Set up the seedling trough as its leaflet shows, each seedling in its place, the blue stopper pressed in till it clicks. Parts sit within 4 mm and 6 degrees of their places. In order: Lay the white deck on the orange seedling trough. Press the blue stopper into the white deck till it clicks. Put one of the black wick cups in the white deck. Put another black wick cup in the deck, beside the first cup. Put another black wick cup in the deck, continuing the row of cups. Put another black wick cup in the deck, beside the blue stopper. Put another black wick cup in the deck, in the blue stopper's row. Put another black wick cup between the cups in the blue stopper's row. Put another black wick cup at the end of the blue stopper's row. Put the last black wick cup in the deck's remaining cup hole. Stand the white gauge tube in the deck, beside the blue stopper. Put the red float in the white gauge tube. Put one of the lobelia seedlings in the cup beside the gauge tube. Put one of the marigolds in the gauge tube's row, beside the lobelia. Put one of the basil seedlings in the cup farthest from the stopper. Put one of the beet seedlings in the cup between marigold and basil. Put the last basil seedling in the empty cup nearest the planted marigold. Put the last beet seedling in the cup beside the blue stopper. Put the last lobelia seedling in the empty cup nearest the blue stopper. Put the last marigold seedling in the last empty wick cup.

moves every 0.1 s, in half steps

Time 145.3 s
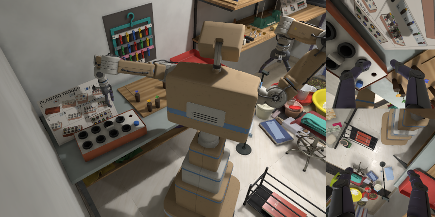C542 R642684525500600500410500544126t500426646i500574647e664617475 L403740548508600499509500600045t500531646i500470647e426648507

L526492584505526526500
L524492584507524525500
L522494586509524527500
L520494584509524527500
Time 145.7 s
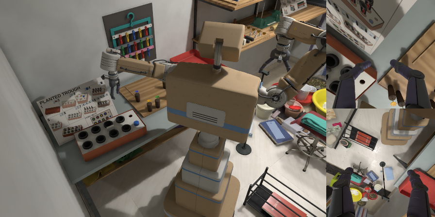C542 R642684525500600500410500544126t500426646i500574647e664617475 L407739567489599503527500596045t500531646i500470647e425648516

L518494587511524527500e492512553
L518494589513524529500e492520553
L518494589515524528500
L518496589515522526500
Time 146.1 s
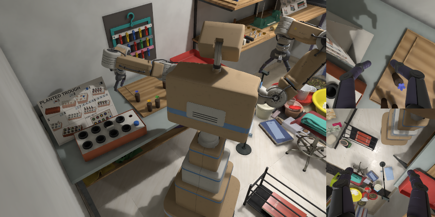C542 R642684525500600500410500544126t500426646i500574647e664617475 L411739586470594515544499590045t500531646i500470647e423651528

L521496594515524526500
L521496594515524524500
L523496596517524522500
L525496600517526522500
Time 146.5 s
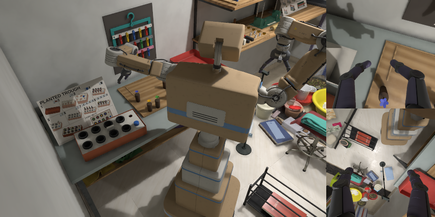C542 R642684525500600500410500544126t500426646i500574647e664617475 L415738608459586531559499581045t500531646i500470647e424656542

L530496601514528519500
L535496599512528513500
L543496594509528507500
L549496593506528503500
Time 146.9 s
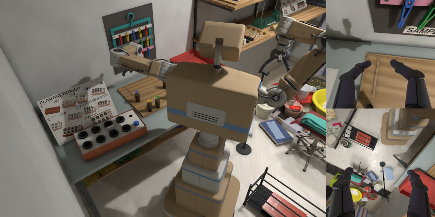C542 R642684525500600500410500544126t500426646i500574647e664617475 L422738630459579546574500567045t500531646i500470647e426665553

L557498590504528502500
L564500583502528500500
L572500580500530500500
L575500574500528500500
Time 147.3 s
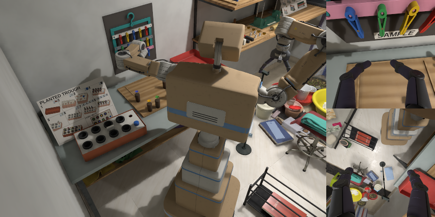C542 R642684525500600500410500544126t500426646i500574647e664617475 L435739649469578554586500550045t500531646i500470647e432675564

L580502569502526500500
L584504565502526500500e548530551
L589504560500526500500
L589504556500524500500
